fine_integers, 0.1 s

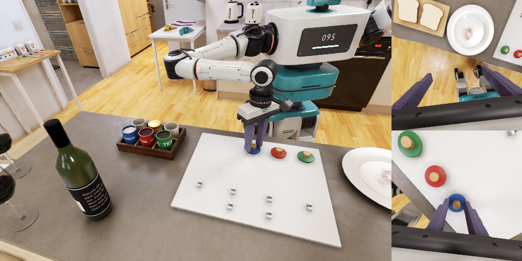R 341 -311 954, 0 0 -100, 34 -94 0, 40. L 421 131 1235, 0 0 -100, 0 -100 0, 128. Base. Camera 866 -566 1445, -79 9 -60, 14 99 -5
34121,-31068,95370,30909,5482,0,3968,42069,13122,123533,31413,-3,10,12800,0,0,0

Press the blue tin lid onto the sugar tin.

34092,-31067,95162,30907,5491,29,968,42070,13119,123532,31415,-4,10,12800,-4,4,3
